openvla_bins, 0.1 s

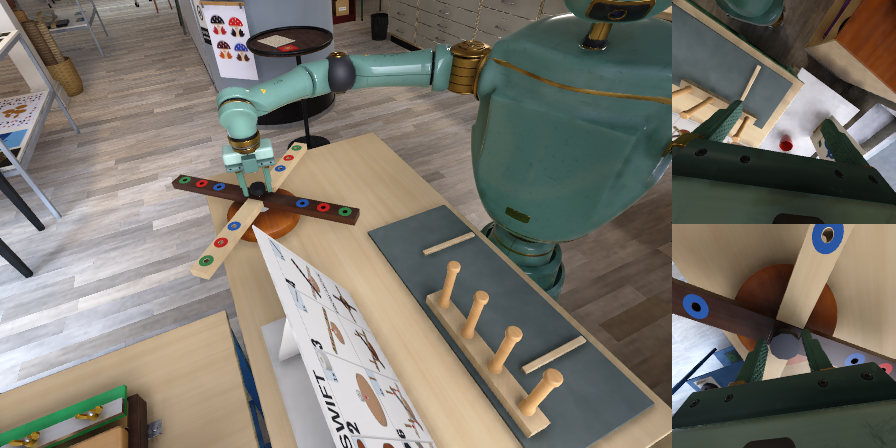R -196 -89 880, 5 72 69, 97 -20 14, 47. L 475 68 397, 5 73 69, 69 47 -55, 110. Base. Camera 625, -5 -73 -69

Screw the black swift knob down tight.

128 128 128 126 98 100 110 128 128 128 128 128 128 255 128 128 128
